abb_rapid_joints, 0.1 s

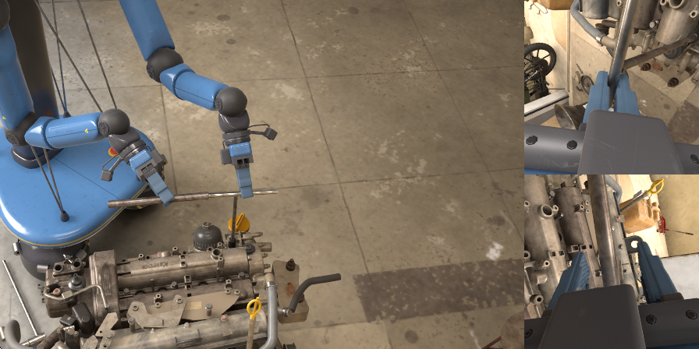R joints -12 0 124 -24 -64 -49, 590 -192 730, 88 -19 -44, 34 -40 85, 56. L joints -19 38 78 14 -73 -115, 731 -62 733, 56 -44 -70, -47 53 -71, 10. Torso joints 382. Camera 1312 -1046 2103, -32 58 -75, 82 56 8
T_ROB_R: MoveAbsJ [-11.8,-0.3,123.9,-23.9,-63.7,-49.0], vmax, fine, tool0;
T_ROB_R: g_MoveTo 56.0;
T_ROB_L: MoveAbsJ [-18.9,38.1,77.9,14.0,-72.6,-115.0], vmax, fine, tool0;
T_ROB_L: g_MoveTo 10.4;
Set_torso [382.1];

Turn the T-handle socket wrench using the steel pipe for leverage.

T_ROB_R: MoveAbsJ [-13.4,-1.9,123.5,-34.8,-65.0,-43.4], vmax, fine, tool0;
T_ROB_L: MoveAbsJ [-18.9,38.2,77.9,14.1,-72.7,-114.9], vmax, fine, tool0;
T_ROB_L: g_MoveTo 0.1;
